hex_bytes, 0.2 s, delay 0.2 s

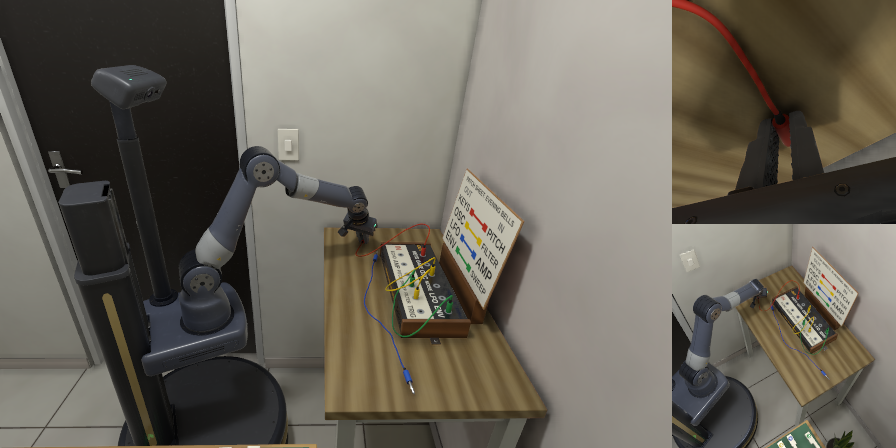R 125 677 1195, 21 89 40, -88 -1 47, 13. Base. Camera 696, 1 46 89, 100 -3 0

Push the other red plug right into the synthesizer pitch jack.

7BC76465B89D929601FF5800800800
